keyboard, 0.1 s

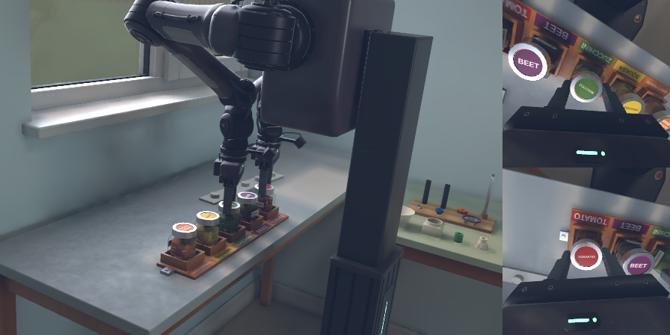R 86 509 1493, 0 100 1, -24 1 -97, 55. L -8 510 1328, 0 100 -1, -12 -1 -99, 55. Base. Camera 1421, 3 29 96, 100 -9 0

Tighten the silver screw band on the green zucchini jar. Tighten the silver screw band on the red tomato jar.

R> e4 x14 L> a1 e4 x14
